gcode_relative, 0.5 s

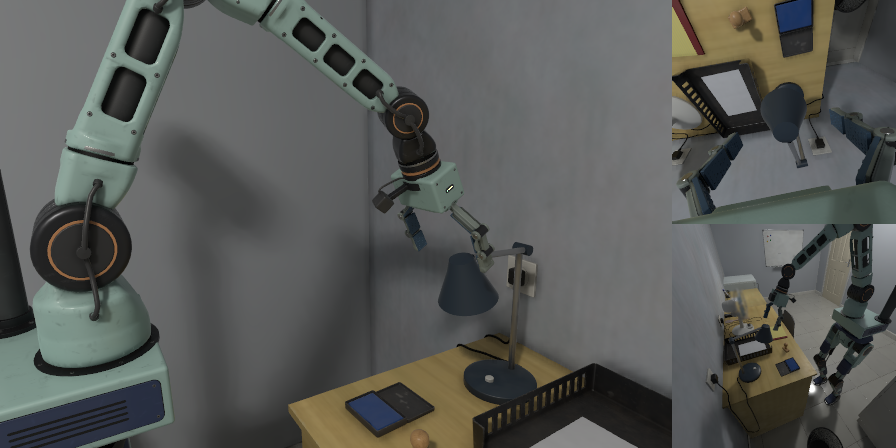R 595 -43 333, 42 5 -90, -13 99 0, 138. Camera 37 -665 613, 45 85 -26, 88 -48 -3

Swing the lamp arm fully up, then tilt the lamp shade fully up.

G91 G1 X5.1 Y-0.6 Z-7.8
